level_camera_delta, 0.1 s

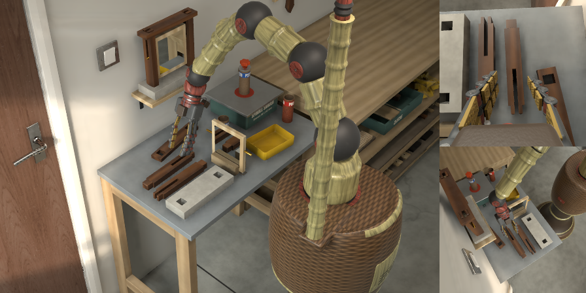R -153 1396 1713, -27 91 -31, -74 1 67, 58. Camera 1485, 0 63 78, 100 0 0

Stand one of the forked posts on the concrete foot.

R495517500500498502500
